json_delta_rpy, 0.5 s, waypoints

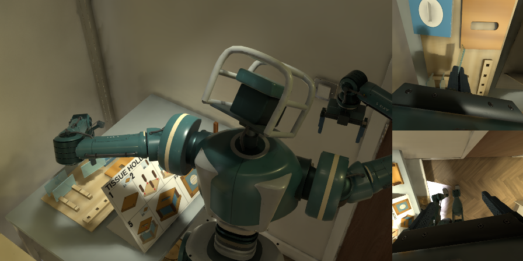R 361 -209 1132, 0 0 -100, 0 -100 0, 110. L 134 653 878, 0 0 -100, -38 -93 0, 2. Base. Camera -733 -196 2117, 66 30 -69, 39 -92 -3

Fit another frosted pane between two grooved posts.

{"right": {"position": {"x": -0.1, "y": 0.0, "z": 0.1}}, "left": {"position": {"x": 183.6, "y": -61.7, "z": 15.2}, "rotation": {"roll": -0.3, "pitch": -0.2, "yaw": -26.7}, "grip": 0.00}, "base": {"forward": -0.2, "left": 0.0, "turn_left": 0.0}}
